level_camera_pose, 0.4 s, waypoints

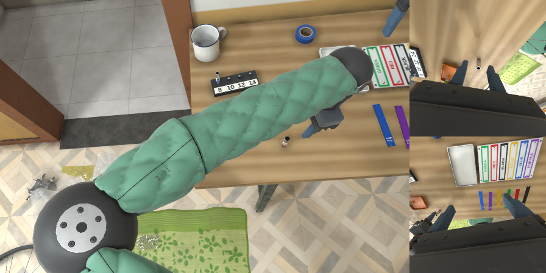R 410 528 473, 0 100 0, 98 0 17, 110. L 186 681 317, -17 98 -4, 24 0 -97, 44. Camera 779, -8 92 39, 100 8 0
R602632368500600500598500517110 L546670329483598496524500403044

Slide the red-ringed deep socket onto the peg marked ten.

L549672331483598496521500402041
